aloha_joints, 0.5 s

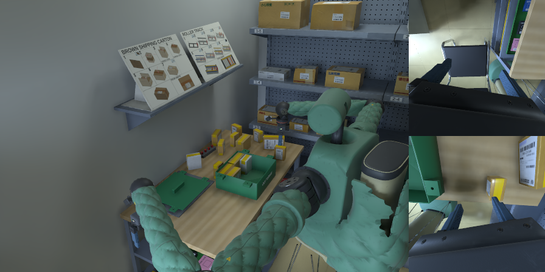R joints 78 83 -77 126 88 -89 14, 570 -461 163, 3 1 -100, 49 -87 1, 66. L joints 60 103 -57 126 97 -88 24, 473 605 223, 0 0 -100, 0 -100 0, 110. Torso joints 628. Base. Camera -370 1120 1103, 64 -63 -44, -72 -69 -5
[1.039, 1.806, -1.000, 2.195, 1.696, -1.540, 0.421, 1.00, 1.356, 1.456, -1.352, 2.208, 1.536, -1.561, 0.241, 0.60, 0.628, 0.000, 0.000, 0.000]

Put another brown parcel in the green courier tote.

[1.038, 1.804, -1.000, 2.194, 1.695, -1.542, 0.422, 1.00, 1.330, 1.540, -1.337, 2.144, 1.559, -1.564, 0.326, 0.60, 0.628, 0.000, 0.000, 0.000]
